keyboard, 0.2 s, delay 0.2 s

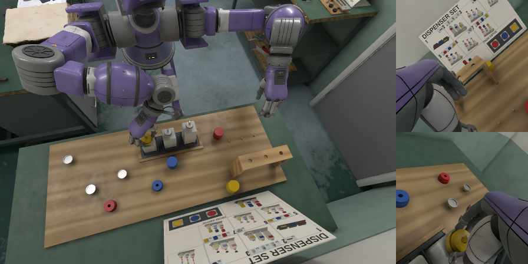R -143 654 273, 0 100 0, -78 0 -63, 35, tips 15 21 124, 24 70 125, 6 72 125, -10 43 56. L 252 527 357, 0 100 0, -9 0 100, 50, tips 15 -14 124, 23 -80 126, 7 -80 125, -10 -40 66. Base. Camera 766, 6 90 42, 100 -7 0

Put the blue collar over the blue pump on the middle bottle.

R> q11 z7 thumb 0 -4 0 index 0 5 0 middle 0 4 0
